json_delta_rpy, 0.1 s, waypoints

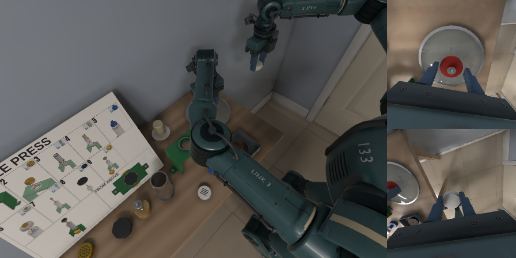R 511 -208 917, -1 0 -100, -10 -99 0, 37. L 570 8 832, 0 -1 -100, -30 -95 1, 60. Base. Camera 200 394 1446, 44 -36 -82, -71 -70 -8

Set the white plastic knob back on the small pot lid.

{"right": {"position": {"x": 14.1, "y": 50.2, "z": -2.6}, "rotation": {"roll": -0.1, "pitch": -0.2, "yaw": 0.0}, "grip": 0.00}, "left": {"position": {"x": -20.3, "y": 7.2, "z": 20.7}, "rotation": {"roll": -2.5, "pitch": -8.8, "yaw": 0.2}}, "base": {"forward": -0.5, "left": 0.0, "turn_left": 0.0}}
